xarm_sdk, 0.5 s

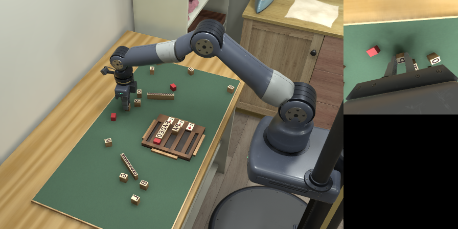R 681 13 39, 0 -1 -100, 17 -99 1, 23. Base. Camera 151 1019 1079, 23 -68 -70, -94 -33 1
arm.set_servo_cartesian([681.3, 13.1, 39.4, 179.6, 0.0, 9.7])
arm.set_gripper_position(175)
base.move(0.0, 0.0, 0.0)

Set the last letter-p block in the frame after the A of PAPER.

arm.set_servo_cartesian([660.3, 22.1, 82.6, 179.9, 0.0, 16.7])
arm.set_gripper_position(75)
base.move(0.0, 0.2, 0.0)
